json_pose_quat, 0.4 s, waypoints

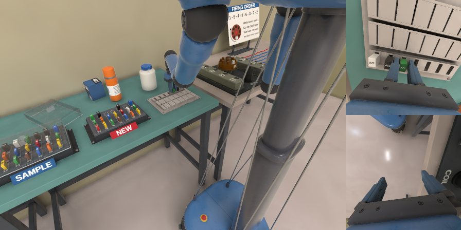R 211 -555 47, 0 0 -100, 97 24 0, 94. L 597 -5 37, 0 0 -100, -1 100 0, 25. Base. Camera -300 568 614, 68 -42 -60, -56 -82 -6
{"right": {"position": [0.211, -0.555, 0.047], "rotation": [0.000, -0.618, -0.786, -0.002], "gripper": 0.094}, "left": {"position": [0.597, -0.005, 0.037], "rotation": [0.000, -0.007, 1.000, 0.001], "gripper": 0.025}, "base": [0.000, 0.000, 0.000]}

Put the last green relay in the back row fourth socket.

{"right": {"position": [0.212, -0.554, 0.047]}, "left": {"position": [0.598, -0.005, 0.038], "rotation": [0.001, -0.007, 1.000, 0.000], "gripper": 0.000}}
